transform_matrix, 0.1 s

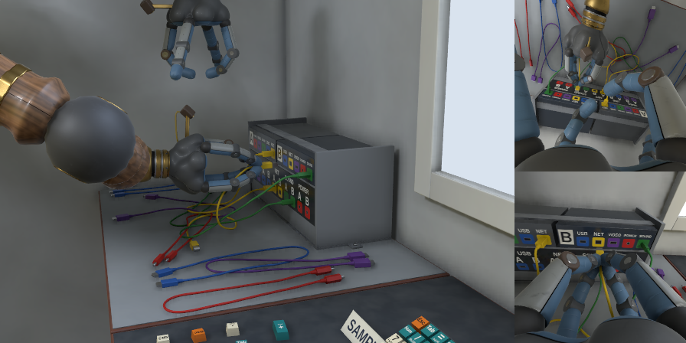R 769 34 953, 99 -4 -10, -9 -75 -65, 1, tips 0 -9 177, 10 1 179, 1 12 178, -12 -2 179. L 675 86 1140, 0 0 -100, -87 48 0, 22, tips 0 21 163, 146 0 158, 0 -21 162, -146 0 157. Base. Camera 460 -1056 1209, 27 93 -23, 96 -29 -3
right matrix: 0.047 -0.093 0.995 0.769 -0.659 -0.751 -0.039 0.034 0.751 -0.653 -0.097 0.953; gripper: 0.001; thumb: 0.000 -0.009 0.177; index: 0.010 0.001 0.179; middle: 0.001 0.012 0.178; ring: -0.012 -0.002 0.179
left matrix: -0.484 -0.875 -0.004 0.675 -0.875 0.484 -0.001 0.086 0.003 0.003 -1.000 1.140; gripper: 0.022; thumb: 0.000 0.021 0.163; index: 0.146 0.000 0.158; middle: 0.000 -0.021 0.162; ring: -0.146 0.000 0.157
base: 0.000 0.000 0.000

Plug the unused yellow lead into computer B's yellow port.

right matrix: 0.068 -0.089 0.994 0.785 -0.660 -0.751 -0.022 0.035 0.749 -0.654 -0.110 0.953; gripper: 0.000; thumb: 0.000 -0.003 0.174; index: -0.002 0.000 0.172; middle: 0.000 0.002 0.172; ring: 0.000 0.000 0.172
left matrix: -0.484 -0.875 -0.004 0.676 -0.875 0.484 -0.001 0.086 0.003 0.003 -1.000 1.139; ring: -0.147 0.000 0.157
